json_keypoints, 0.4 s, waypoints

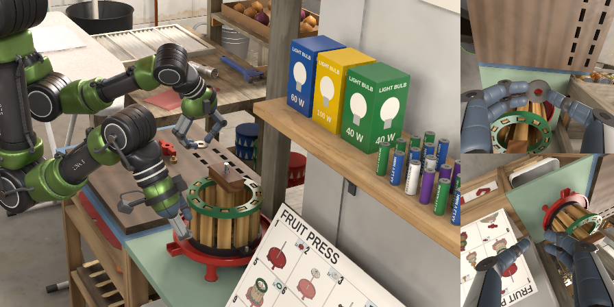R 330 -479 1031, 48 22 -85, 13 94 31, 22, tips 0 -20 145, 12 19 147, -12 19 146. L 524 -120 999, 3 0 -100, 100 7 3, 25, tips 0 21 129, 12 -20 130, -12 -21 130. Base. Camera -115 -1528 1773, 41 79 -46, 90 -44 3
{"right": {"points": [272.8, -504.8, 1133.7, 327.2, -498.2, 1024.9, 332.5, -459.0, 1037.9], "thumb": [0.0, -19.9, 144.9], "index": [11.5, 18.8, 146.7], "middle": [-11.5, 18.9, 146.4]}, "left": {"points": [520.2, -119.9, 1118.8, 546.7, -117.9, 999.6, 502.0, -121.1, 998.1], "thumb": [0.0, 21.4, 129.0], "index": [11.5, -20.5, 130.4], "middle": [-11.5, -20.6, 130.1]}, "base": [0.0, 0.0, 0.000]}

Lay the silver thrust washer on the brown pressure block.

{"right": {"points": [272.7, -504.7, 1133.7, 327.1, -498.0, 1024.9, 332.4, -458.9, 1037.9], "thumb": [0.0, -20.0, 144.9], "index": [11.5, 18.4, 146.6], "middle": [-11.5, 18.5, 146.3]}, "left": {"points": [502.9, -259.9, 1201.5, 524.8, -262.6, 1082.5, 495.2, -257.9, 1080.8], "thumb": [0.0, 19.1, 128.2], "index": [11.5, -18.0, 129.5], "middle": [-11.5, -19.1, 129.2]}, "base": [-0.1, 0.0, 0.000]}
